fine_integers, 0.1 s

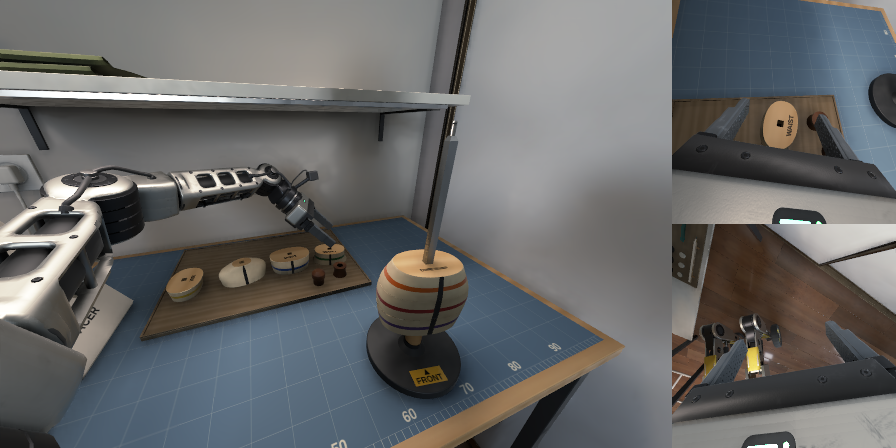R 287 -337 860, 0 0 -100, 0 -100 0, 110. L 591 316 838, 38 -61 -70, -85 -53 0, 92. Base. Head 28 24. Camera 122 43 1104, 81 43 -41, 47 -88 0
28746,-33692,86028,31412,3,8,11000,59060,31579,83822,22700,-12506,9589,9211,0,0,0,4891,4174

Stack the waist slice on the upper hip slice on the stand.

28742,-33692,86024,31413,3,6,11000,59061,31578,82823,22708,-12506,9583,8611,-5,0,1,4896,4193
